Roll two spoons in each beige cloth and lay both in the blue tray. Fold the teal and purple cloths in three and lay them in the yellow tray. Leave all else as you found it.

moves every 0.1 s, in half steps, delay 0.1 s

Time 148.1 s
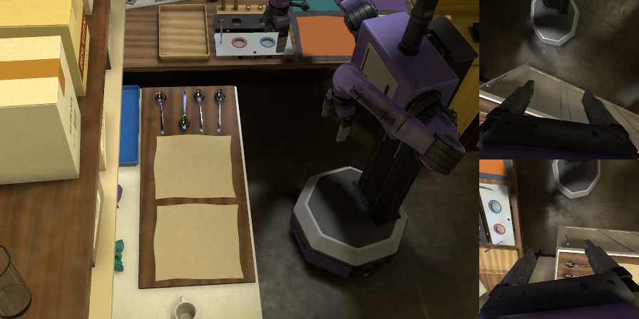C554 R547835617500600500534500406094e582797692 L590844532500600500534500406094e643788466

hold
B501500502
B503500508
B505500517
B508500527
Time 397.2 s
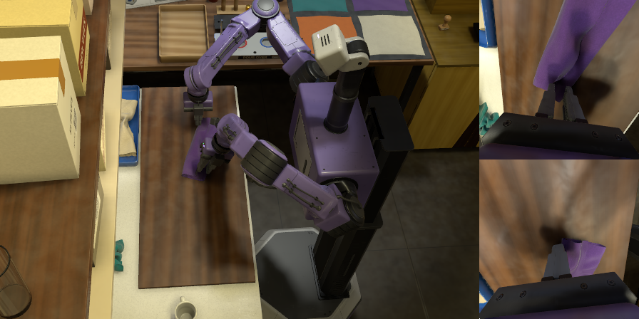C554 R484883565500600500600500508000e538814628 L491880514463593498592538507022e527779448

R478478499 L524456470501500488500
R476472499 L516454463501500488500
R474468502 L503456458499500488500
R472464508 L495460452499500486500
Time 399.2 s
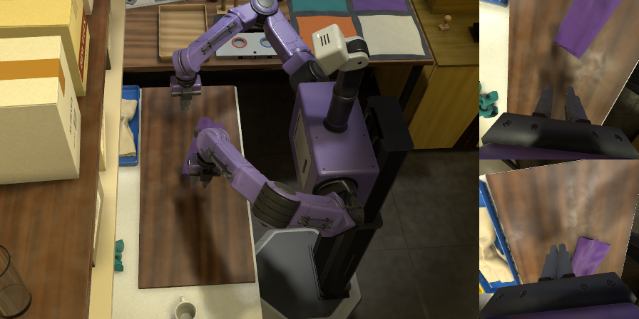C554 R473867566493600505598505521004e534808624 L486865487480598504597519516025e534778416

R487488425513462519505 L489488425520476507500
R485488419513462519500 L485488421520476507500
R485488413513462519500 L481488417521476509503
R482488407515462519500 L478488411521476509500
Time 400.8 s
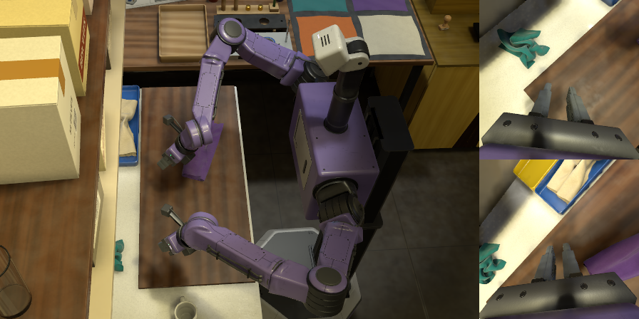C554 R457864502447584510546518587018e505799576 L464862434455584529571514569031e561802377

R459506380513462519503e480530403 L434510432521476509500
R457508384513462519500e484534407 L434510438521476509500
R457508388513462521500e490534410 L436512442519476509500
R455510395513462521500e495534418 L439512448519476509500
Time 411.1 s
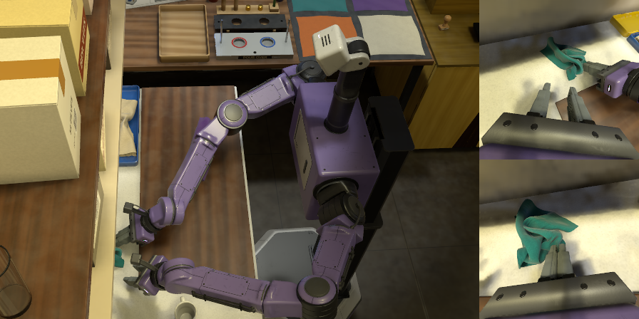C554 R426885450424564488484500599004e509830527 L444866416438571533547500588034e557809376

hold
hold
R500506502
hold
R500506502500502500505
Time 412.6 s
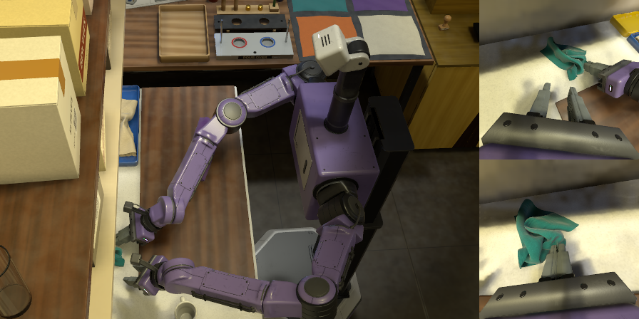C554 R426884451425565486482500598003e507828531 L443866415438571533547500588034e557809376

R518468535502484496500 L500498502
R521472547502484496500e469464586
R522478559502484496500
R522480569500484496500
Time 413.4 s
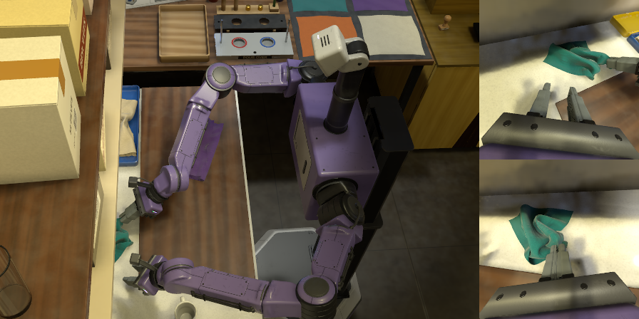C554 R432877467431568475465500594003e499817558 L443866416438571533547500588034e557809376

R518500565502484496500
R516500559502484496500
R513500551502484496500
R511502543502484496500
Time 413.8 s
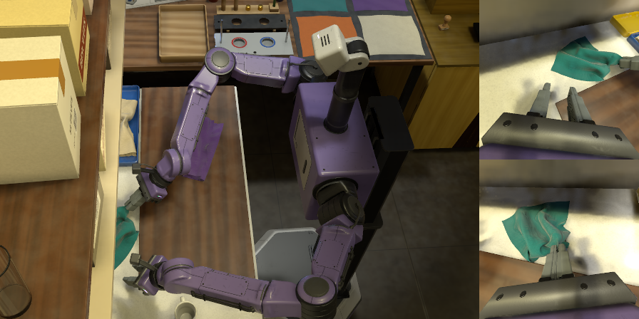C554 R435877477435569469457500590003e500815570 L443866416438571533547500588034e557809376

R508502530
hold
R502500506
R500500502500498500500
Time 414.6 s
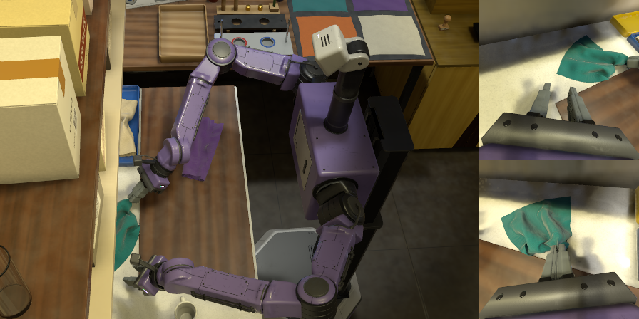C554 R436877482438571466451500587003e500814575 L443866416438571533547500588034e557809376

hold
R510490499502502494500e500498498
R522480501503506490500e502488498
R532468500505508484500
R542464499507508484500
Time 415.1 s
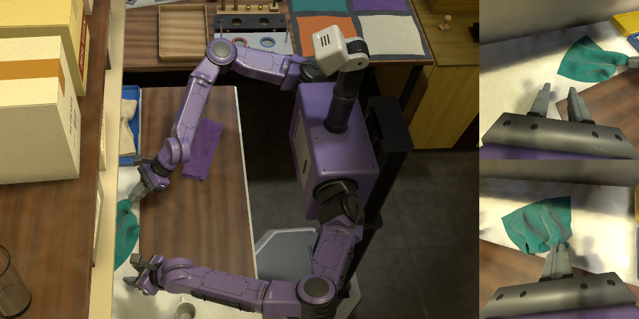C554 R438875482440573467453500588003e501813575 L443866416438571533547500588034e557809376

R548462499507508482500
R554462499507508482500
R558466498507508482500
R564474500507508482500e507470492
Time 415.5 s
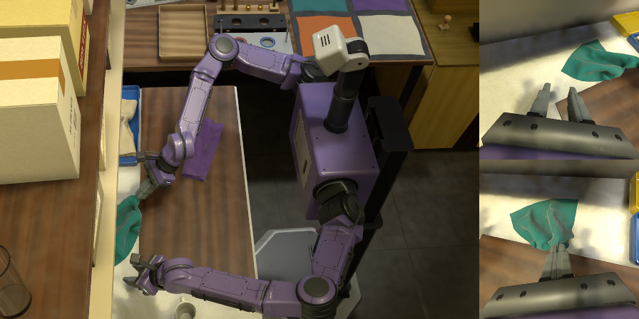C554 R445870482445579472457502590003e502806574 L443866416438571533547500588034e557809376

R570484500507508482500e508474494
R576492501507510482500e508476494
R582498501507510482500e507474492
R586500501507510482500e509472491
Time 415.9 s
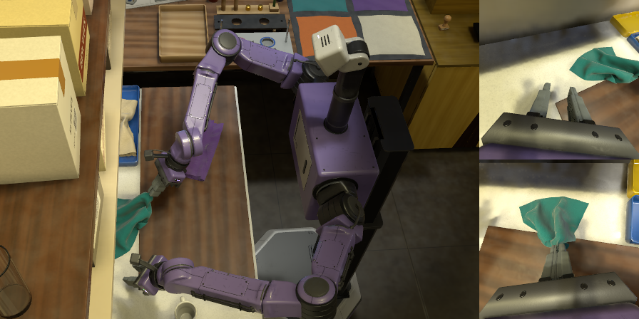C554 R456867482452585478462503592003e503802573 L443866416438571533547500588034e557809376

R590502500507508482500e509472491
R592504502507508482500e509472489
R594506504507508482500e509474489
R594506504507510482500e509474489
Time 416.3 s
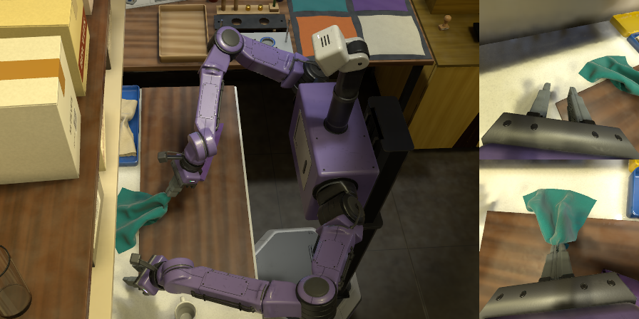C554 R469867482459590483466503594003e505798572 L443866416438571533547500588034e557809376

R592508504507510482500e509476487
R588510505507510482500e509478485
R587514507507508482500e507482486
R585518507507508482500e507486486
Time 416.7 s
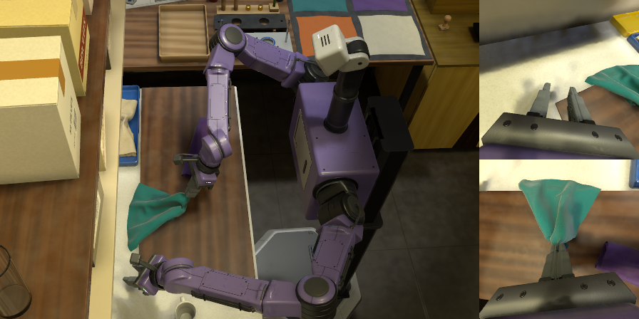C554 R483869482467594488471502596003e506794570 L443866416438571533547500588034e557809376

R581520507507508482500e505490484
R576522505507510482500e503492482
R570524506507510482500
R566524504507510482500
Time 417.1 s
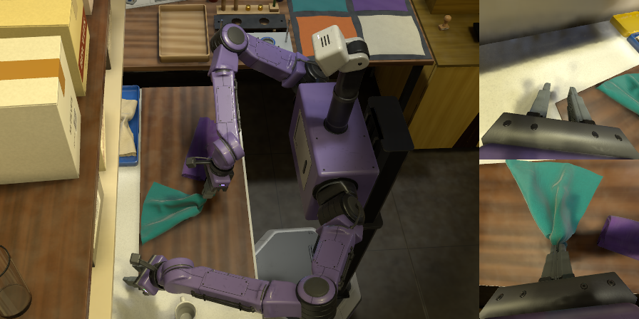C554 R496872483476597492476502597003e507793567 L443866416438571533547500588034e557809376

R560524504507508482500
R556524505505508482500
R550522505505508482500
R544520503505510484500
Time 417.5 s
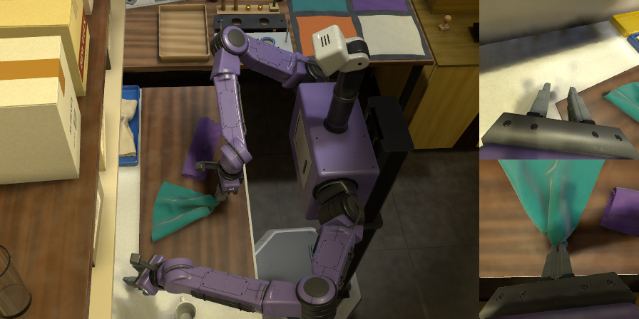C554 R505875484485599497481500598003e507793564 L443866416438571533547500588034e557809376

R530512502
R516508501503504492500
hold
hold
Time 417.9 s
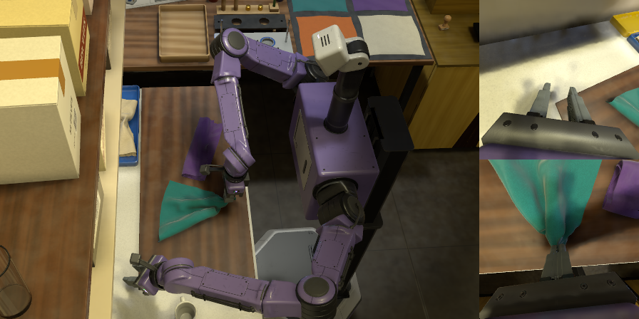C554 R510878484491600499484499599003e507793563 L443866416438571533547500588034e557809376

R502500502500500500500
hold
hold
R500498500
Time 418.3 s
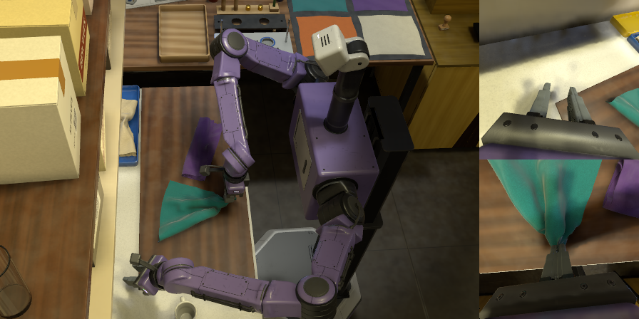C554 R510878485491600499484499599003e507793563 L443866416438571533547500588034e557809376

hold
R498502500
R500506500e496510500
R500510500500500500510
R500512500
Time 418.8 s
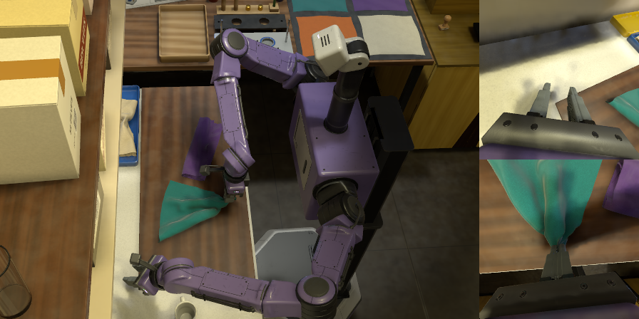C554 R510878484491600499484499599006e506794563 L443866416438571533547500588034e557809376

R500512500500500500511
R500514500
hold
R500508500
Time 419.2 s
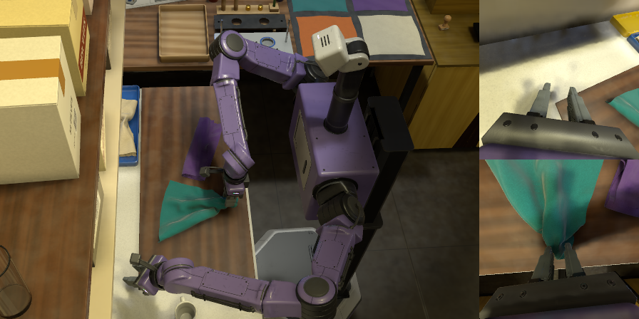C554 R510880484491600499484499599024e506795562 L443866416438571533547500588034e557810376

hold
hold
hold
hold
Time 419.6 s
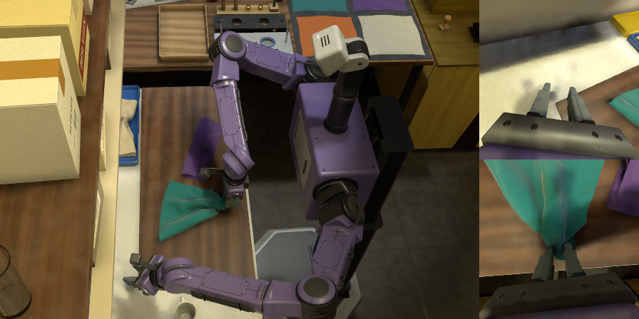C554 R510881484491600499484499599024e506795562 L443866416438571533547500588034e557810376

R500488502500506500500
R500478502500512500500
R498468504498526500500
R498462504498536498500
R496462506498546498500
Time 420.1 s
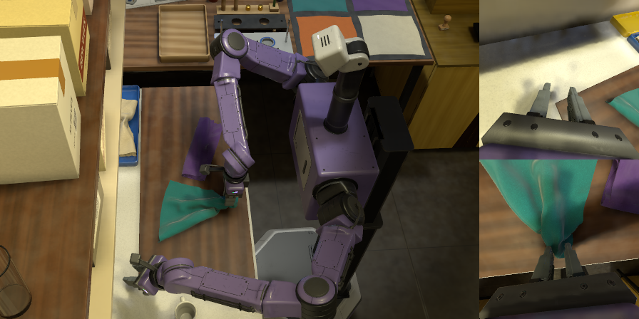C554 R510877485491600500494500600024e507792563 L443866416438571533547500588034e557810376

R494462506498548498500e518468505
R493468508498550498500e516472507
R489472511498550498500 L500500502500498500500
R481476515498550498500 L504500508500494494500
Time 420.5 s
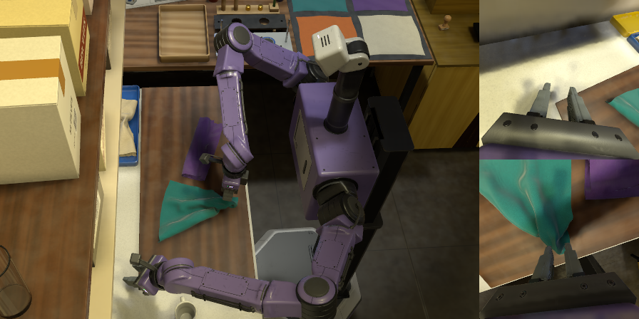C554 R509872486492600501520501598024e510787564 L443866416438571533547500588034e557809376

R471480518498552498500 L507500518499486488500
R459482523498550498500 L512498525499482484500
R452484527498550498500 L514500531497478480500
R444486530498550498500 L516500535497478480500
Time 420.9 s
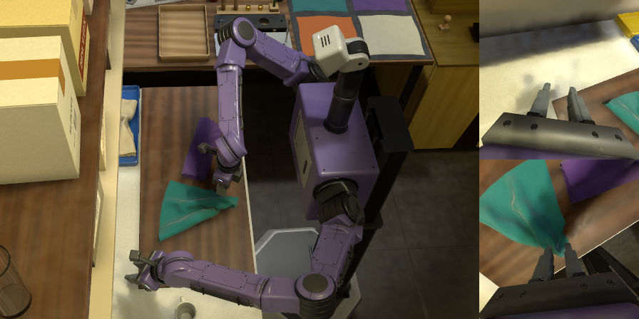C554 R503869489494600501546502589024e512784567 L445866419440575528540497592034e555806378

R440488530498550498503e505496520 L518502539497478478500
R436490530498552498500e503498518 L519500543499478480500
R438494528498550498500e501500514 L521502545499478480500
R437498526498550498500e500500508 L521502547499478480500
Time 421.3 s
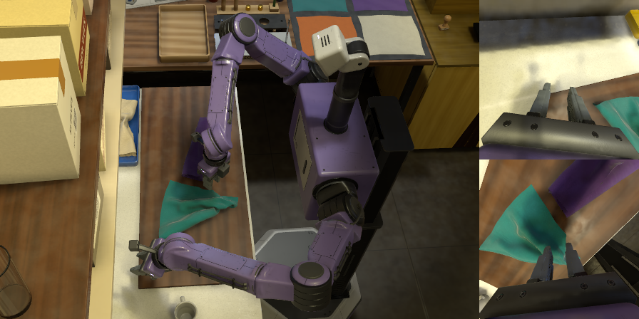C554 R494867493495600502568502573027e513783570 L447866425446582521528494596034e552799382

R439502522498550500500e498502502 L523502549497480478500
R439508520498550500500 L523504551497480478500
R439512520498552498500 L523504551497478478500
R439516518498552498500 L521506551499478480500
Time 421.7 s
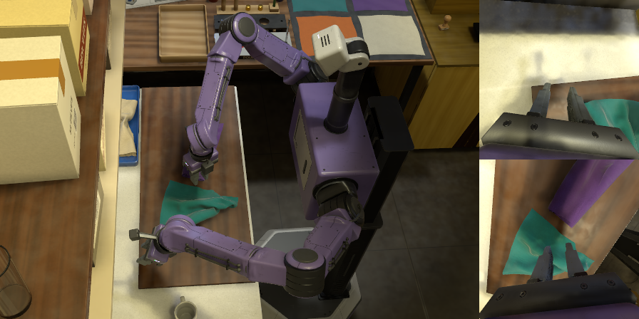C554 R485868497496600502585502552027e513784570 L451867433454588514516493598034e547793387

R439518518500550498500 L521506551499478480500
R443520516500550498500 L521510549499478480500e467470546
R449520513498550500500 L521514547499478480500e467474548
R455522513498550500500 L519518545499478478500
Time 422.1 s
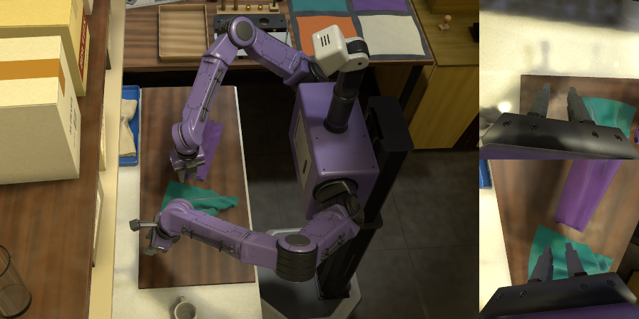C554 R475871499498600502596501527027e512785568 L454868440462592508504493600034e542789394

R461524510498550500500 L517522543499480480503
R469524510498550498500 L517524541499480478500
R474526508498550498500 L516528539499480480500
R480528505498550498500e493508488 L514528535499478480500
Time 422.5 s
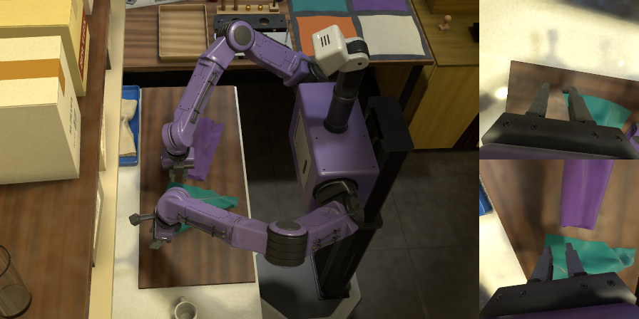C554 R470875501499600501600501501027e511786566 L456871447472596504492494599037e537787401

R482530505498548500500e493510488 L514528531499478480500
R486530503498538500500 L512524527499478480500
R490528503498526500500 L509520523499480480500
R494520502 L505514516499486486500
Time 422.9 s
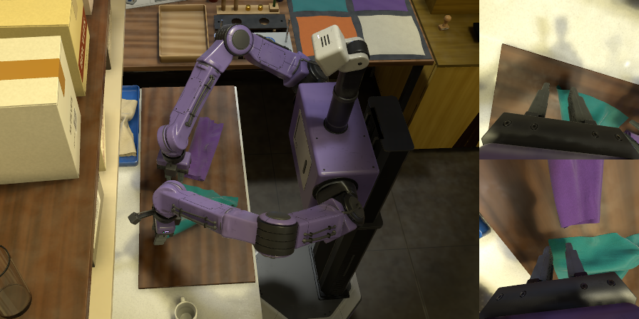C554 R468879501500600500598500479027e510788564 L458876451482598500480496598037e532788407

R496512502500506500500
L502504504500496496500
hold
hold
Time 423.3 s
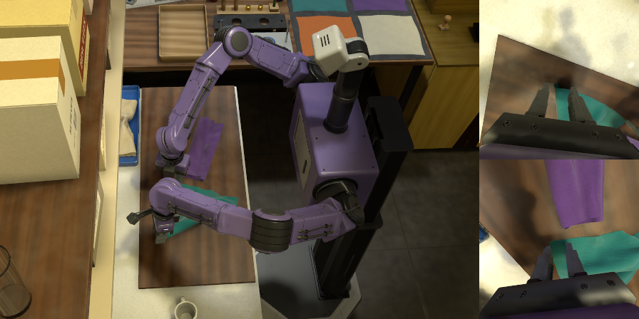C554 R467881501500600500597500476027e509788564 L459877452486599499476497597037e530789409

hold
R500504500500500500503 L500504500
R500508500 L500510500
R500514500 L502520502
R500518500 L502530502
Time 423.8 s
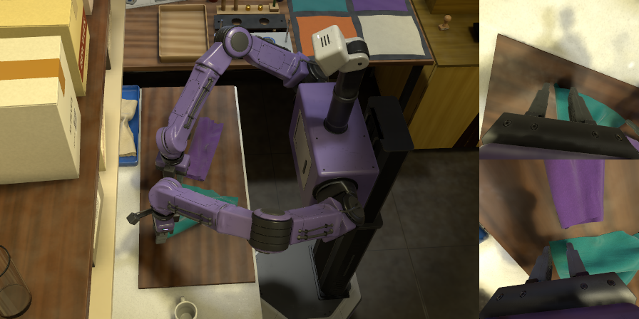C554 R467881501500600500597500476030e509789563 L459877452486599499476497597037e529789409

R500520500 L502534502
R500520500 L502536502
R502518500 L502532502
R502516500500500500496 L502526502500500500496
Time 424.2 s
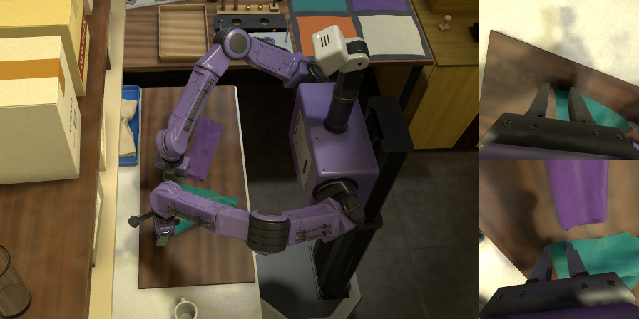C554 R467884501500600500597500476030e508790563 L459882453486599499476497597037e528791409

L502516504
R502506500500500500496 L500508504500500500496
L498502504
R500506500500500500496 L498500504500500500496
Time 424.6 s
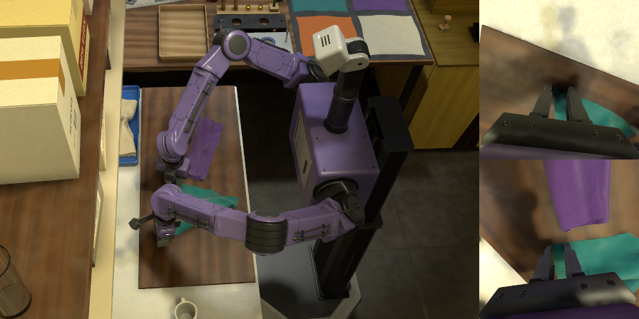C554 R467885501500600500597500476022e508790562 L459885453486599499476497597029e527792410

R502506500 L498500506
R502506500500500500496 L498500506500500500496
hold
R502506500500500500496 L498502504500500500496
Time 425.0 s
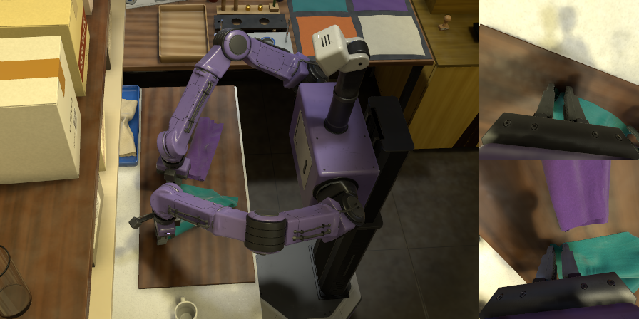C554 R467885501500600500597500476015e508790562 L459885454486599499476497597021e527792410

L498502504
R502506500500500500497 L496502504500500500496
L496500506
R502506500500500498497 L496500504500500500496
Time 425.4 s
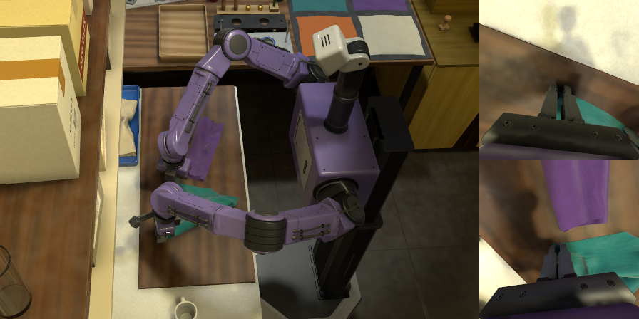C554 R468885501499600500597501476007e509790562 L459885454486599499476497597013e526792410

L498500504
R500506502500500498507 L498502502500500500497
hold
R500506502500500500497 L500502498500500500497
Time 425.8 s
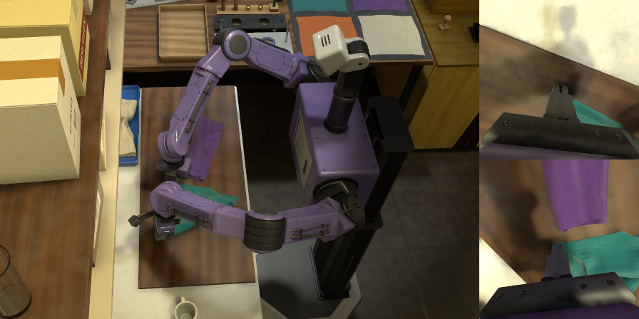C554 R468885501500600500597500476004e508790562 L459885455486599499476497597003e526792411

hold
hold
L500502500498500500505
hold
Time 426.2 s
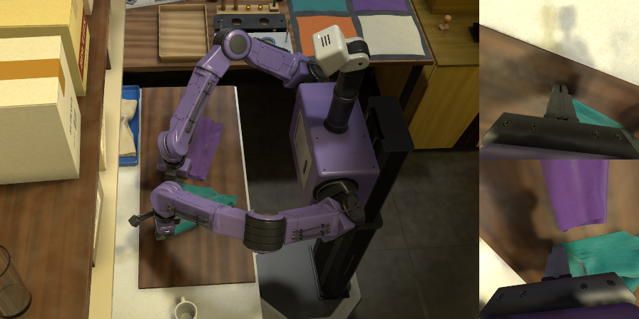C554 R468885501500600499597500476000e508790563 L459885455486599500476497597002e526792411

L498502500
hold
hold
hold
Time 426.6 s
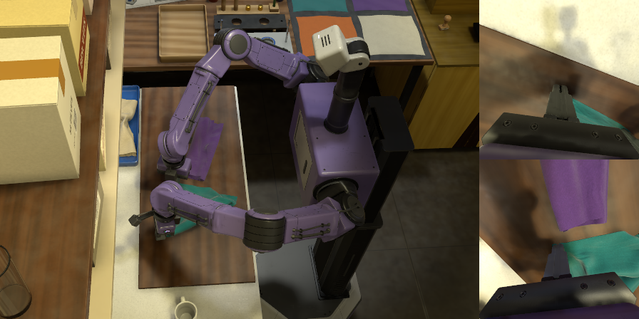C554 R468885501500600499597500476000e508790563 L459885455486599499476498597003e526792411

hold
R500498502
R500490502
R500482502
R500478500
R500482500
hold
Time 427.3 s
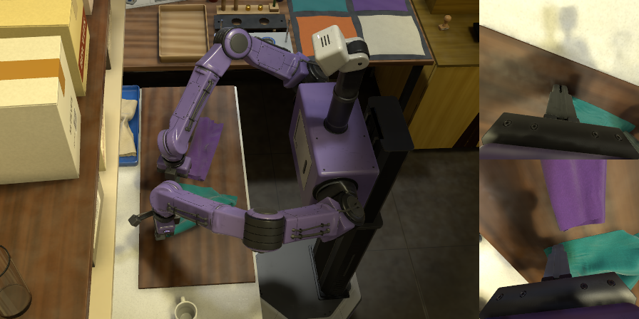C554 R468883501500600500597500476000e509788563 L459885455486599499476498597003e526792411

hold
hold
hold
R496500498500496500512
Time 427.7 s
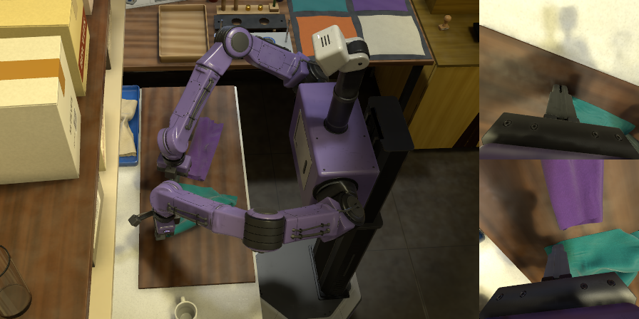C554 R468882501500600500597500476000e509788563 L459885455486599499476498597003e526792411

R494502496500490500523
R492502495500486500500
R492502495500482500512
R492502495500482500500
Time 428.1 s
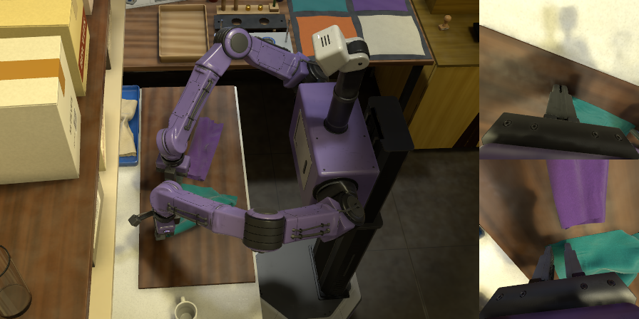C554 R467882501500600500598500482035e509789563 L459885455486599499476498597003e526792411

R492504495500482500500
R494506496
R496508496
R498512498
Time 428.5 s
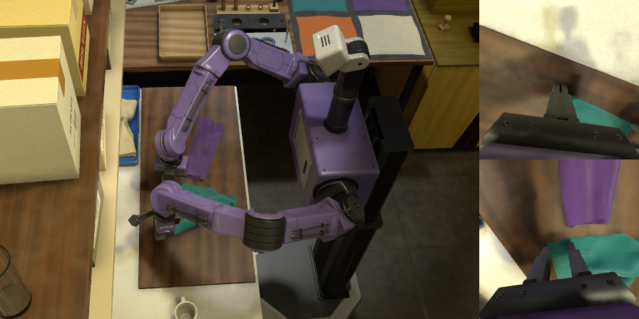C554 R466883500500600500599500489035e508791563 L459885455486599499476498597003e526792411

R500516500
R500516500
R500514500
hold
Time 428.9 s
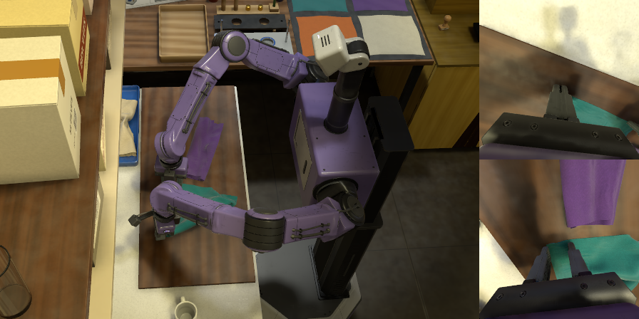C554 R466885500500600500599500489035e507792562 L459885455486599499476498597003e526792411

hold
R500504500500500500496
hold
hold
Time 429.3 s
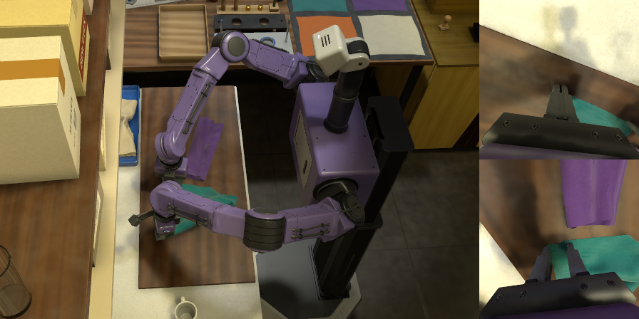C554 R466885500500600500599500489031e507792562 L459885455486599499476498597003e526792411

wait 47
R500504500500500500496
hold
R502504500500500500497
hold
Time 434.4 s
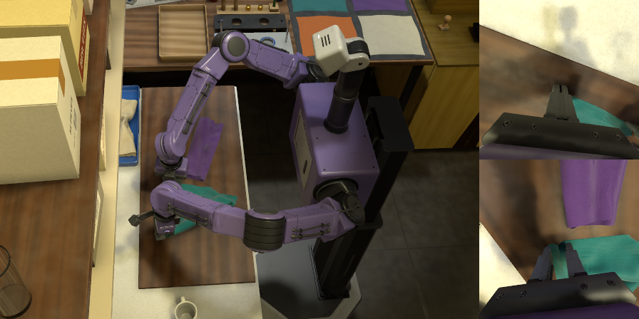C554 R466885500500600500599500489025e507792562 L459885455486599499476498597003e526792411

R500504500500500500497
hold
R500504500500500500496
hold
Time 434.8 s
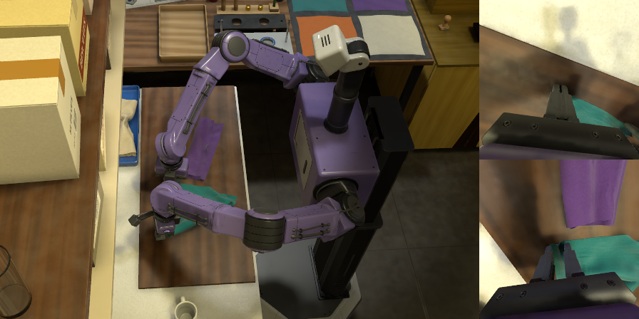C554 R466885500500600500599500490018e507792562 L459885455486599499476498597003e526792411

R502504500500500500496
hold
R502504500500500500497
R502504500500500500493
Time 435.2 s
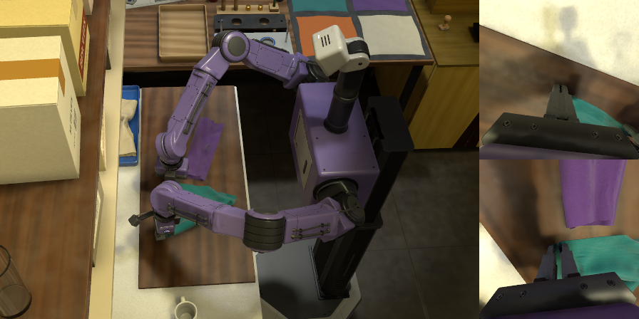C554 R466885500499600500599501490011e508791562 L459885455486599499476498597003e526792411

R500504500500500500497
R500504500500500498505
Re496506504
hold
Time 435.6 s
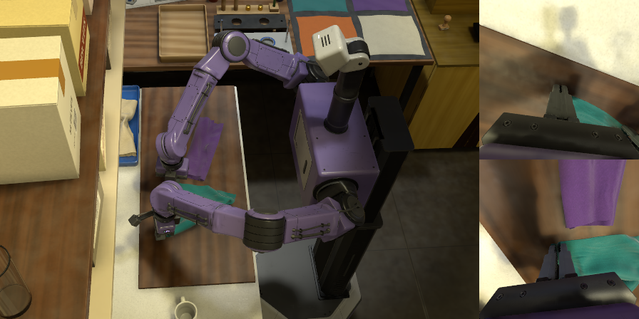C554 R467885500500600500599500490009e508792562 L459885455486599499476498597003e526792411

hold
hold
hold
R500504500500500500497
hold
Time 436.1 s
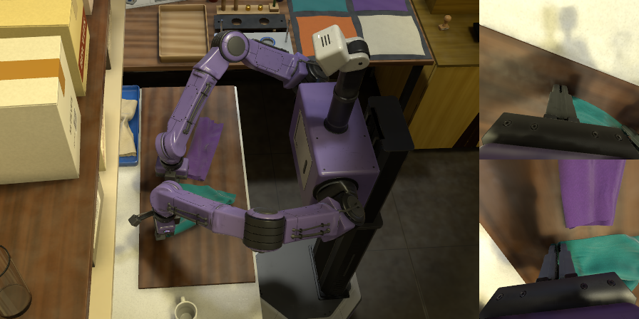C554 R467885500500600500599500490007e507792562 L459885455486599499476498597003e526792411

hold
R500504500500500500505
R500504500500500500497
R500504500500500500497
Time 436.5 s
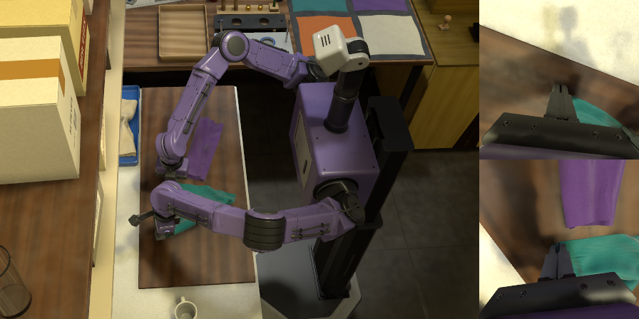C554 R467885500500600500599500490004e507792562 L459885455486599499476498597003e526792411

hold
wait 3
R502494500500500504505 L502492498500500504500
R504482498500498508500 L506480496500500508500
R506466494501496516500 L510464493499502514500
